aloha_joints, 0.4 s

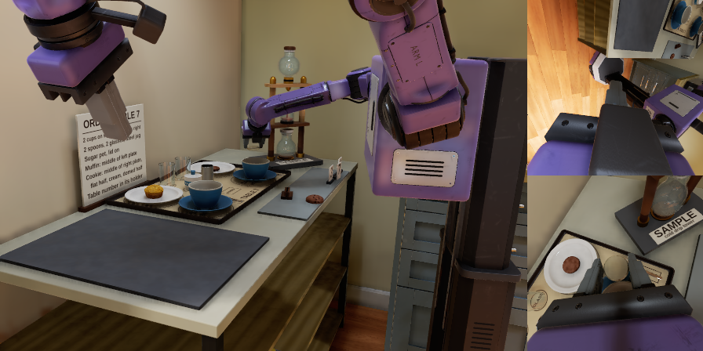R joints 80 84 83 92 -117 -86 -59, 495 -660 123, 22 -70 -68, -95 -31 1, 45. L joints 161 47 -4 66 31 -124 11, 458 481 368, -7 -53 -85, -22 -82 53, 0. Torso joints 738. Base. Camera 201 1000 464, 15 -95 -26, -99 -16 2
[2.806, 0.814, -0.072, 1.153, 0.537, -2.170, 0.190, 0.00, 1.399, 1.469, 1.453, 1.612, -2.036, -1.498, -1.033, 0.48, 0.738, 0.000, 0.000, 0.000]

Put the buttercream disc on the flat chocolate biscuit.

[2.804, 0.814, -0.071, 1.151, 0.538, -2.171, 0.190, 0.00, 1.328, 1.171, 1.524, 1.137, -2.114, -1.029, -1.546, 0.47, 0.738, 0.000, 0.000, 0.000]
